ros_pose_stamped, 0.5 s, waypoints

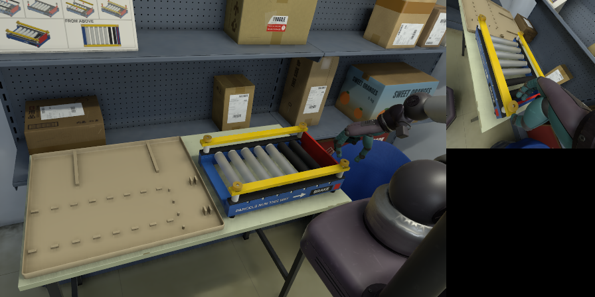R 380 -198 154, 0 -1 -100, 74 67 -1, 39, tips 15 20 125, 23 73 125, 6 74 125, -10 40 66, -21 39 60. Base. Camera -156 539 710, 71 -38 -59, -39 -91 13
pose: {position: {x: 0.3802, y: -0.1984, z: 0.1543}, orientation: {x: 0.405, y: 0.914, z: -0.004, w: 0.000}}
gripper: {position: 0.0387}
thumb: {thumb_x: 0.0149, thumb_y: 0.0197, thumb_z: 0.1245}
index: {index_x: 0.0235, index_y: 0.0730, index_z: 0.1254}
middle: {middle_x: 0.0061, middle_y: 0.0739, middle_z: 0.1254}
ring: {ring_x: -0.0097, ring_y: 0.0402, ring_z: 0.0656}
little: {little_x: -0.0214, little_y: 0.0393, little_z: 0.0596}
base: {forward: 0.0000, left: 0.0000, turn_left: 0.000}

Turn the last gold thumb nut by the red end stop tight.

pose: {position: {x: 0.3817, y: -0.1977, z: 0.1539}, orientation: {x: -0.214, y: 0.977, z: 0.001, w: 0.001}}
gripper: {position: 0.0359}
thumb: {thumb_x: 0.0149, thumb_y: 0.0216, thumb_z: 0.1245}
index: {index_x: 0.0235, index_y: 0.0720, index_z: 0.1255}
middle: {middle_x: 0.0061, middle_y: 0.0727, middle_z: 0.1255}
ring: {ring_x: -0.0098, ring_y: 0.0405, ring_z: 0.0652}
little: {little_x: -0.0207, little_y: 0.0394, little_z: 0.0592}
base: {forward: 0.0001, left: -0.0003, turn_left: -0.001}
